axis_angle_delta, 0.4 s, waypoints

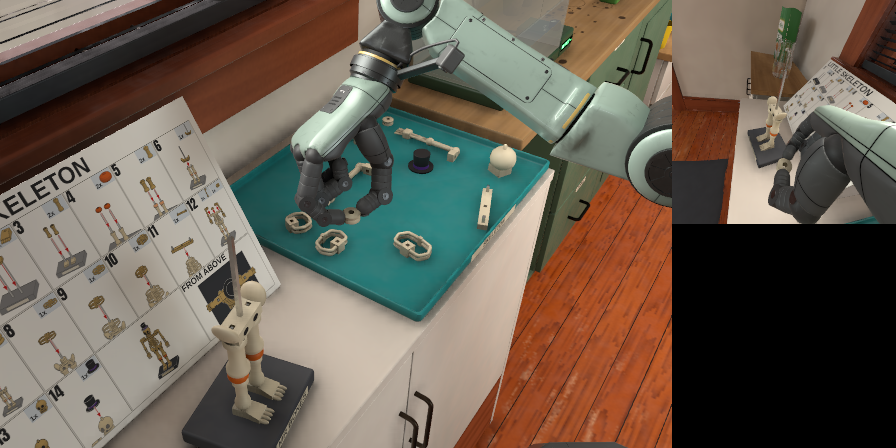R 462 162 191, -29 20 -93, 57 82 0, 8, tips 23 37 128, 24 72 131, 8 54 76, -14 51 67. Camera 165 718 694, 38 -68 -63, -87 -49 0

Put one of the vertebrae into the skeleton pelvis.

position: 4.6 12.1 9.1; rotation: 0.03 -0.05 -1.00 15.7; gripper: 0.0; thumb: 0.0 0.2 -0.1; index: 0.1 -0.4 -0.2; middle: 0.0 0.0 0.0; ring: 0.0 0.0 0.0
